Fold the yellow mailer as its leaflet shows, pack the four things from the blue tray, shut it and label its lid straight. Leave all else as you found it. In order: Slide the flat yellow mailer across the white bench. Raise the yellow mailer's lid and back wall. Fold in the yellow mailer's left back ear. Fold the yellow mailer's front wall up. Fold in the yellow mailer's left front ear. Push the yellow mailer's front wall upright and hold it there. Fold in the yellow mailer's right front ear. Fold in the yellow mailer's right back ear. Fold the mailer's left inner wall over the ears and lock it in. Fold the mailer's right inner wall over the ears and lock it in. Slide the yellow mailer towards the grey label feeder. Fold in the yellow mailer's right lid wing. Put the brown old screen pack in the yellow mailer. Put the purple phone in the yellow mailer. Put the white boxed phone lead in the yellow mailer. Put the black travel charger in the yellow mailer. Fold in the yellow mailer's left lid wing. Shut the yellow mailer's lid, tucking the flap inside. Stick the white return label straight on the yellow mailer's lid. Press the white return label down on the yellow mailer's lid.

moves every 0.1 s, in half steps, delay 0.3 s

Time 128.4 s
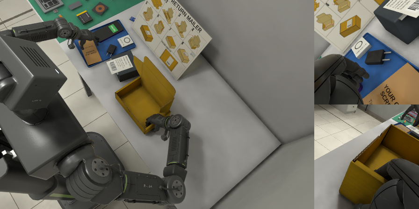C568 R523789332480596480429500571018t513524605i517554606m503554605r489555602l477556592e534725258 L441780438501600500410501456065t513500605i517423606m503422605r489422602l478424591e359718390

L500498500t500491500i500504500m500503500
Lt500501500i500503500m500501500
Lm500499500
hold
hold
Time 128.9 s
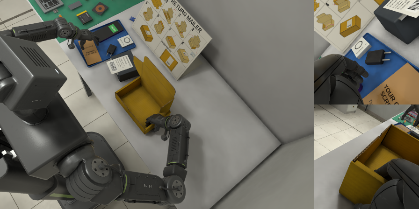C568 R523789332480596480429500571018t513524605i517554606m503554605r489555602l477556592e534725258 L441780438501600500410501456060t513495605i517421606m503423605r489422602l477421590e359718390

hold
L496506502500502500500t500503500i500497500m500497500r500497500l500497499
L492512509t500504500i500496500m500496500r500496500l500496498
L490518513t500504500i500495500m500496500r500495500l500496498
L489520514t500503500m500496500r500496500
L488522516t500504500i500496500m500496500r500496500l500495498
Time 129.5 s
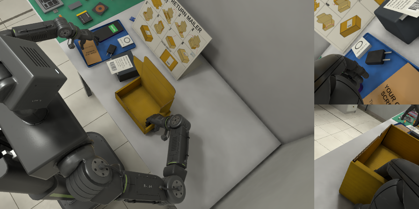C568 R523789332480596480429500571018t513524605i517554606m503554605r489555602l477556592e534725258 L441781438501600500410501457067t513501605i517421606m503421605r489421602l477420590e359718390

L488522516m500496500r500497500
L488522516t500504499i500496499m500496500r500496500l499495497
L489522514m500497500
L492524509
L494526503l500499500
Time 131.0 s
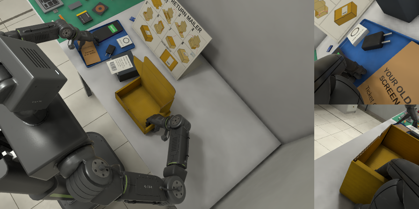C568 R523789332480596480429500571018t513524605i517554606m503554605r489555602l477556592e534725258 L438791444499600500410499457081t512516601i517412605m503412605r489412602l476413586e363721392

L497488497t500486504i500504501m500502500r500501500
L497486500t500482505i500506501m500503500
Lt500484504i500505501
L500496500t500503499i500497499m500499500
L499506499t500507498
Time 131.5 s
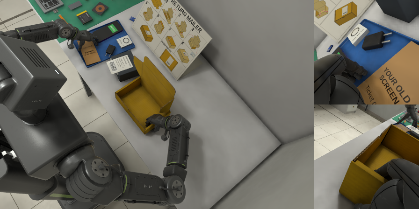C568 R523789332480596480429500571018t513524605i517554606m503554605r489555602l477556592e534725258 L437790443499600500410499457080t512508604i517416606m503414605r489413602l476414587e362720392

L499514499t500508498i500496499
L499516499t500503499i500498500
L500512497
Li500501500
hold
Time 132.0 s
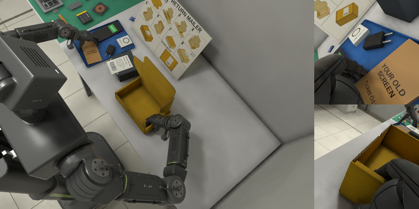C568 R523789332480596480429500571018t513524605i517554606m503554605r489555602l477556592e534725258 L438791444501600500410501457081t512509604i517413605m503414605r489413602l476414587e362721391

L499504499
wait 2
Lt501494501i500505500m501503500r500502500l500501500
Lt500492501i500507500m500506500r500505500l500505502
Ll500506503
Lt500497501i500501501m500507501r500505500
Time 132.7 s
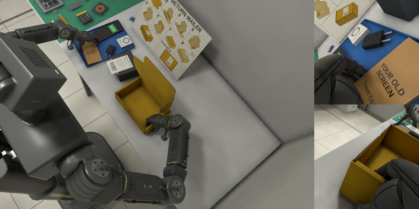C568 R523789332480596480429500571018t513524605i517554606m503554605r489555602l477556592e534725258 L438792444502600501410502457081t512508604i517414605m503414605r489413602l476414587e363721391

Li500500501m500507501r500505500
Lt500494501i500504501m500502501r501500500l501504502
Lt500488502i500507500m500503501r500501500
Lt500483502i500509500m500504501r500502500
Lt501482502i500509501m500506501
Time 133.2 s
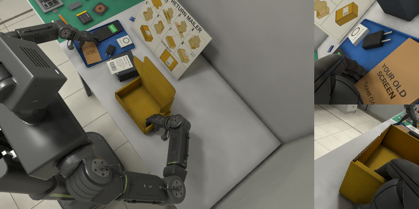C568 R523789332480596480429500571018t513524605i517554606m503554605r489555602l477556592e534725258 L438792444501600501410502457077t512507604i517418605m503416605r489419602l476420590e363721391

L499498499t501483502i500509501r500503500
L499490499
L499480499r500504501
L500468497
L500446497
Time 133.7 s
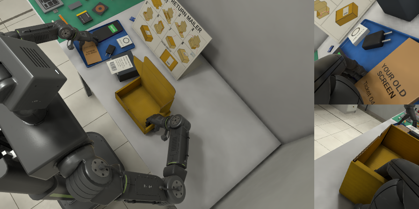C568 R523789332480596480429500571018t513524605i517554606m503554605r489555602l477556592e534725258 L438792444501600501410502457073t513504604i518420605m503418605r489419602l477425592e363721391

L498430496
L500440497
hold
hold
Lt499484502i500510501m500502500r500502500
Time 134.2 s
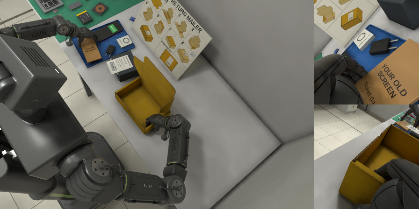C568 R523789332480596480429500571018t513524605i517554606m503554605r489555602l477556592e534725258 L438783444501600501410501457073t513504604i518420605m503419605r489419602l477425592e360717392

hold
hold
L518458478
L537422458500498500500
L559408432
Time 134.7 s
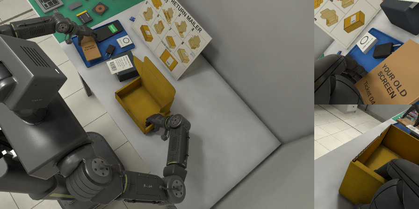C568 R523789332480596480429500571018t513524605i517554606m503554605r489555602l477556592e534725258 L438781444501600500410501457073t513504605i518420605m503419605r489419602l477425592e359715393

L574418413500496500500
L586444397500496500500
L592466389
L596484384499496499500
L596492381499496499500e570588481
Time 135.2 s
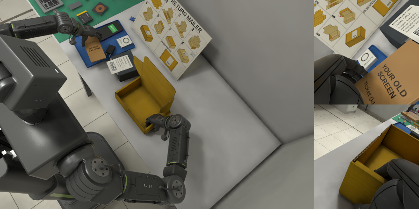C568 R523789332480596480429500571018t513524605i517554606m503554605r489555602l477556592e534725258 L447768434500600501410501456073t513504605i518420605m503418605r489418602l477425592e358713393

L597496380500496497500
L599494381
L602494381500496497500e603580479
L600494383e609566484
L599494387e613556486
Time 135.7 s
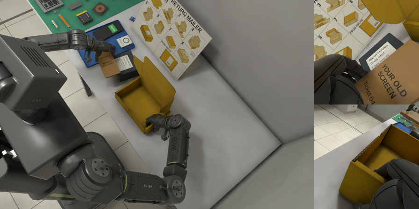C568 R523789332480596480429500571018t513524605i517554606m503554605r489555602l477556592e534725258 L466766411500600500412500453073t513504605i518420605m503418605r489418602l477425592e369727390

L598494391499498499500e616512535
L595494397t499485501i500511501m501503500r501504500e629448605
L587496406499498499500e648388649
L576506417500496500500e665362643
L572526424e667384589
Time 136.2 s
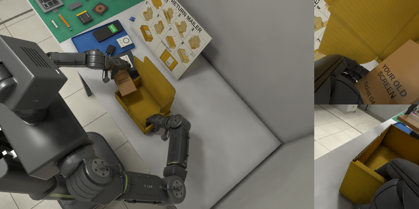C568 R523789332480596480429500571018t513524605i517554606m503554605r489555602l477556592e534725258 L488765386501600500412501452073t513504605i518420605m503419605r489419602l477425592e395738392

L570550432500494503500e651430533
L557584446e606482490
L541608462e563518469
L523608478t501485502r499504501e529532467
L511594488e512532470
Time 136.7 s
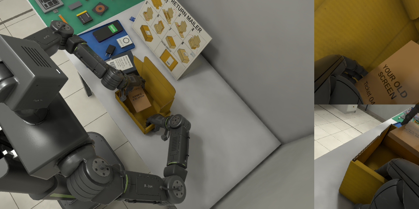C568 R523789332480596480429500571018t513524605i517554606m503554605r489555602l477556592e534725258 L504771370501600501414501450073t512505604i518420605m504419605r490419602l477425592e426721408

L503568494
L500546497
L497534500
L497524500
L497516500
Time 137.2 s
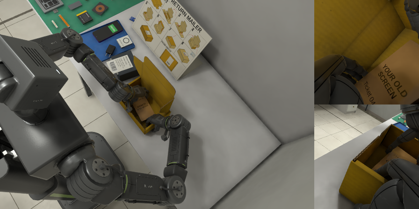C568 R523789332480596480429500571018t513524605i517554606m503554605r489555602l477556592e534725258 L508788367500600501414501449073t513505604i518421605m504419605r489419602l477425592e430726403

Lt500489502i499507501m500501500r500502500
Lt500497500i500502500r500501500l500499500
Lt500501500i500499500m500499500r500499500
Lt500501500i500499500m500498500r500498500l500499499
Lt500501500i500498500m500497500r500498500l500498499
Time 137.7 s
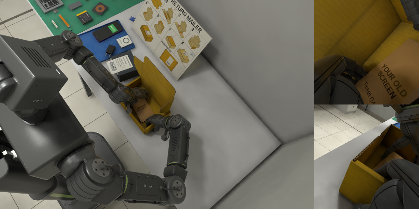C568 R523789332480596480429500571018t513524605i517554606m503554605r489555602l477556592e534725258 L507792367501600500414501449073t513505604i517420605m504419605r489419602l477425592e429728401

Lt500501500i500498500r500498500
Ll501500500
Lm500498500l500501501
Lt500501500i500498500m500496500r500498500l500499500
Lm500495501r500497500l500498499
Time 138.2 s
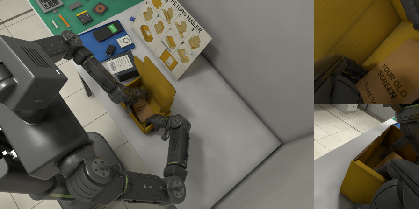C568 R523789332480596480429500571018t513524605i517554606m503554605r489555602l477556592e534725258 L507792367501600501414501449079t513508604i518417605m504417605r489417602l477423591e429728401

Lm500495501l500497499
Lm500496500
hold
hold
hold
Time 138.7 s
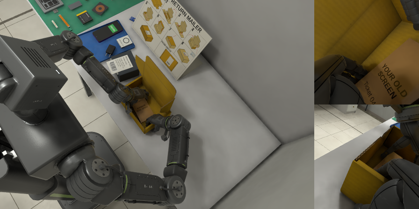C568 R523789332480596480429500571018t513524605i517554606m503554605r489555602l477556592e534725258 L507792367501600501414501449081t513509604i518415605m504412606r489414602l477421590e429728401

Lm500501500
L499488499
L499468499m499502500
L497440497i500498500m499501500r500499500l500497499
L494412497l499494497e505468524
L487394502r500499500l499494497e501458534
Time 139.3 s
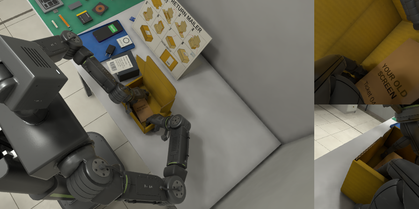C568 R523789332480596480429500571018t513524605i517554606m503554605r489555602l477556592e534725258 L507791367501600500414501449081t513509604i518415605m504411605r489414602l477420590e429727402

L479388513t500499500e497442544
L465402531500494500500t500501500i500499500m500499500r500498500l500497498e502410559
L448428555500480500500t500501500e500378569
L431456575500466500500e495366567
L423478590501454501500e486374556
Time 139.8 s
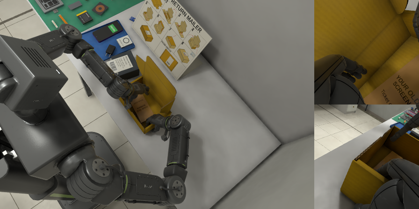C568 R523789332480596480429500571018t513524605i517554606m503554605r489555602l477556592e534725258 L506776368501600500414501449081t513509604i518413605m503412605r489412602l476415587e429722406

L419490597500448503500e476392543
L421496601500446503500e466410533
L426498604500446503500e454434525
L432498607500446500500e445450520
L438500609500446500500e440468514
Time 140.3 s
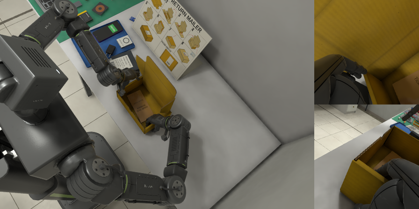C568 R523789332480596480429500571018t513524605i517554606m503554605r489555602l477556592e534725258 L494766381501600501426502433081t513510603i518413605m503411605r489411602l477416588e427699418

L444500612501448501500e439476512
L449498615501448501500e444482507
L452498614501448501500e449486504
L454498616501448501500e453488503
L454498616501448501500e458492501
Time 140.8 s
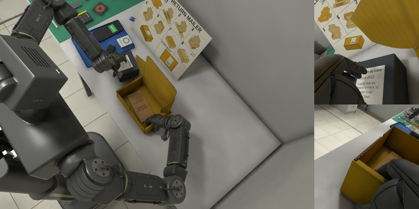C568 R523789332480596480429500571018t513524605i517554606m503554605r489555602l477556592e534725258 L481766402501600500455501411081t513510603i518413605m503411605r489411602l477416588e416689423

L455500614501448501500e466492501
L455500614501448499500e473496499
L454506613501448499500e482500499
L452512612501448499500e490504499
L452526606501448501500e501510499
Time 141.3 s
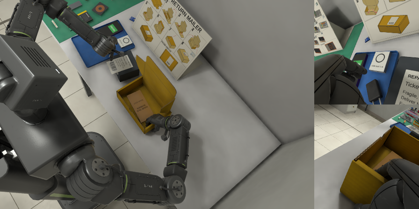C568 R523789332480596480429500571018t513524605i517554606m503554605r489555602l477556592e534725258 L471766428500600501493500400081t513510603i518413605m503411605r489411602l477416588e405686423

L450538602501448501500e510516498
L449552595501448501500e521522498
L449560592501448501500
L454558580503448500500
L459552566503450500500
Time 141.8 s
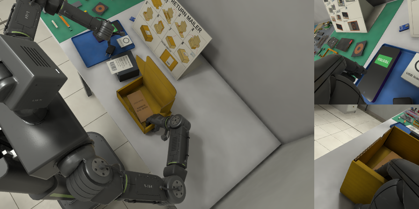C568 R523789332480596480429500571018t513524605i517554606m503554605r489555602l477556592e534725258 L463770448499600500525500403081t513510603i518413605m503411605r489411602l477416588e404687423

L471536545503458500500
L484520523
L492508509
L499502501500494500500
L499500499500498500500
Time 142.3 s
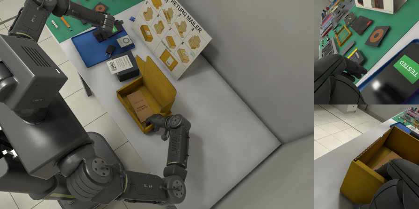C568 R523789332480596480429500571018t513524605i517554606m503554605r489555602l477556592e534725258 L455781463499600500556501417081t513510603i518413605m503411605r489411602l477416588e410693422

hold
L499498499
L494502494
L486510489
L474518484
L470524480
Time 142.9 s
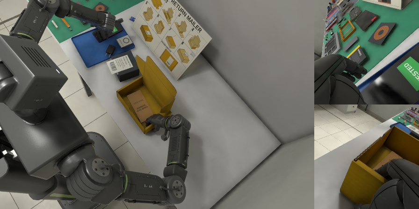C568 R523789332480596480429500571018t513524605i517554606m503554605r489555602l477556592e534725258 L454782465499600501561501421081t513510603i518413605m503411605r489411602l477416588e411695422

L473528482
L481530488
L490530493
L497532494
L498526496
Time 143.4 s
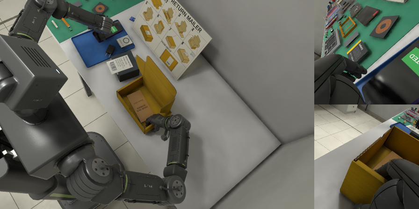C568 R523789332480596480429500571018t513524605i517554606m503554605r489555602l477556592e534725258 L450786462499600501561501421081t513510603i518413605m503411605r489411602l477416588e408696422

L500516497
hold
hold
hold
hold
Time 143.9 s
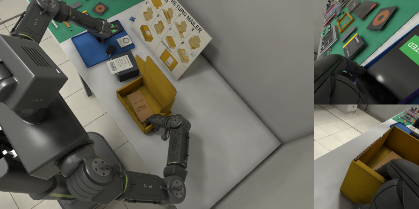C568 R523789332480596480429500571018t513524605i517554606m503554605r489555602l477556592e534725258 L449792462499600501561501421081t513510603i518413605m503411605r489411602l477416588e410699421

L503500497
L508498497
L518496501m500501501e523498499
L527496506
L533498512
L534498516
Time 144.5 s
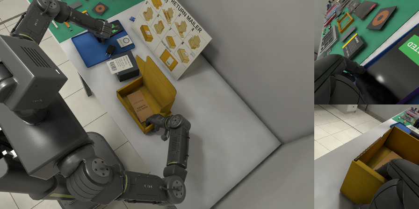C568 R523789332480596480429500571018t513524605i517554606m503554605r489555602l477556592e534725258 L450792462499600501561501421081t513510604i518413605m503410605r489411602l477416588e411699421

L534498519m501501500
L533498520
L533498520m501501500
L532498522
L532500522i500499500
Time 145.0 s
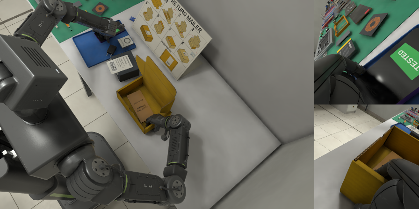C568 R523789332480596480429500571018t513524605i517554606m503554605r489555602l477556592e534725258 L456792465499600501561501421081t513510603i518413605m503411605r489411602l477416588e417700420

L530500520
L522500515
hold
Lm500499500
hold
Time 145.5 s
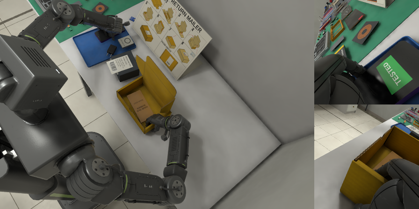C568 R523789332480596480429500571018t513524605i517554606m503554605r489555602l477556592e534725258 L462792469499600500561501421081t513510603i518412605m504412605r489411602l477416588e424703418

hold
L503500497t500498501i500502501m500502500r500502500l499499499
L506500497t500496501i500504501r500507500l499502501
L510500501t500488503i500508502m500504501
L511500505t500482503i500510502m500505501
L513500507t500487502i500505501
L513500507t501490502m500504500r500503500l500499500
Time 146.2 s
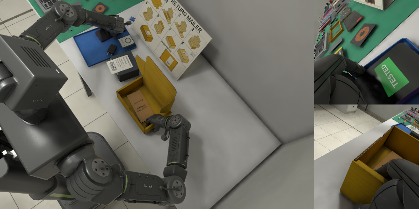C568 R523789332480596480429500571018t513524605i517554606m503554605r489555602l477556592e534725258 L464792470499600501561501421081t513509604i517413605m503412605r489414602l477417588e427704417

L509502505t501495501i500503500m500502500
Lt502497501i500501500m500501500r500501500
Lt502498501i501500500m500498500
Lt502496501l500501500
Lt501491502i500503500m499500500
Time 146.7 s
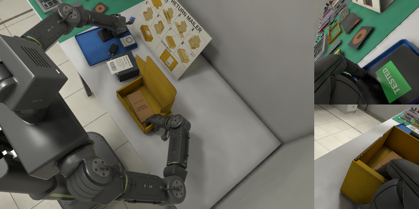C568 R523789332480596480429500571018t513524605i517554606m503554605r489555602l477556592e534725258 L466791472499600501561502421075t512504605i517419607m503416605r489418602l477419589e430705416

Lt501484502i500507500m500503500r500502500
L499502499t502479502i500510501m500505500
Lt502479502i500510501r500503500
Lt502478502i500512500m500503500r500504500l500501501
Lt502478502
L499498499i500512500
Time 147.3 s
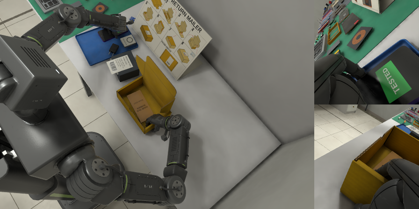C568 R523789332480596480429500571018t513524605i517554606m503554605r489555602l477556592e534725258 L466791472499600501561502421073t512503605i517419607m503418605r489418602l477420589e430705415

L497492497t502478501m500504500r500505501
L497486497
L496476496
L497448497t500480501i500513501m500505501r501505501l500501500
L498424496e472448523
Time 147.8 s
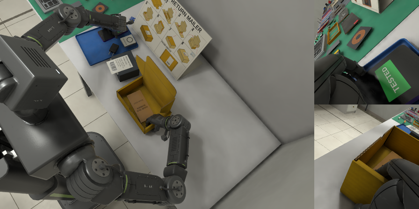C568 R523789332480596480429500571018t513524605i517554606m503554605r489555602l477556592e534725258 L466791472499600500561501421070t513501606i517420606m503418605r489418602l477421590e429705416

L498430496t498480501
L498454496
L497478497
hold
hold
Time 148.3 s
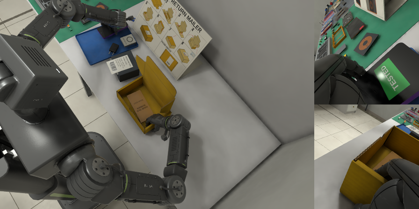C568 R523789332480596480429500571018t513524605i517554606m503554605r489555602l477556592e534725258 L466782471499600501561501421069t514501606i517420606m503418606r489418602l477422590e425698419

hold
Lt497480501r500504500
hold
L502480486500508500500
L505452463500524500500
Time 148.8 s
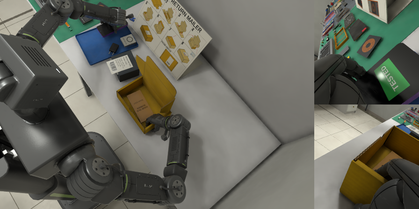C568 R523789332480596480429500571018t513524605i517554606m503554605r489555602l477556592e534725258 L466780471499600501561501421070t514501606i517420606m503418606r489418602l477422590e424697420

L507428438501538499500t500480501r501506501e443438523
L509420418501548499500e434428520
L509430401500552500500e440438514
L511448389499552501500e451456508
L515468379497552500500
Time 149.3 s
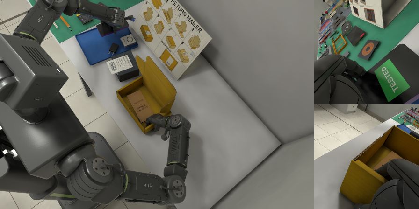C568 R523789332480596480429500571018t513524605i517554606m503554605r489555602l477556592e534725258 L467773466499600501550502414070t512501605i517420606m503418606r489418602l477422590e419692422

L516482375497552500500
L515490374497554500500
L516494372499554499500
L516498372500554500500e503500500
L516498372500552500500e514500500
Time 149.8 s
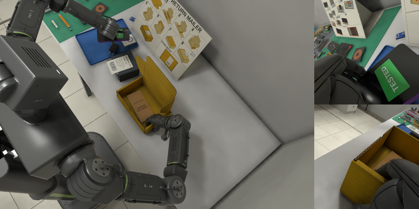C568 R523789332480596480429500571018t513524605i517554606m503554605r489555602l477556592e534725257 L470765444499600502517502401070t512501606i517420606m503418606r490418602l477422590e409684424

L518498374499552499500e520500499
L516498372497552500500
L518498374497554500500i500513501m501504500r500505501
L518498374497554500500
L525498378499552499500e554508496
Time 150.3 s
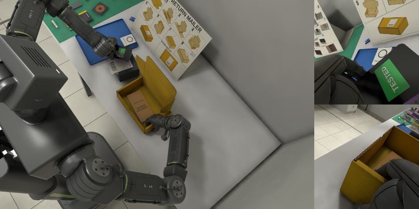C568 R523789332480596480429500571018t513524605i517554606m503554605r489555602l477556592e534725258 L474765417500600502477502403070t512501606i517420606m503418606r490418602l477422590e410684423

L534498380500552500500
L549496387500552500500
L565496396500554500500e584506484
L578496406499554499500e588504476
L585498410499552499500e591498474
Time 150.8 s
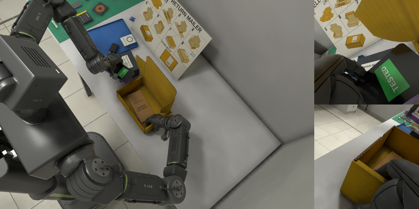C568 R523789332480596480429500571018t513524605i517554606m503554605r489555602l477556592e534725258 L479765396500600502447502415070t512501606i517420606m504418606r489418602l477422590e418686423

L590498414499552499500e591496468
L593498417499552499500e584498467
L588510421499544499500t501481501r500504501e575514464
L583530427
L569558442499514499500
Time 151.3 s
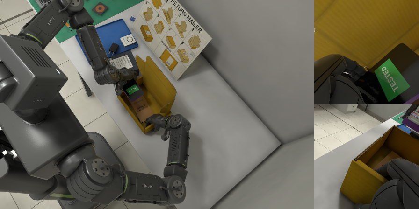C568 R523789332480596480429500571018t513524605i517554606m503554605r489555602l477556592e534725258 L495765377501600501421501439070t512501606i517420606m504418606r489418602l477422590e435687418

L550586459
L530594474e533568460
L515586487e520558467
L506568494
L500548500
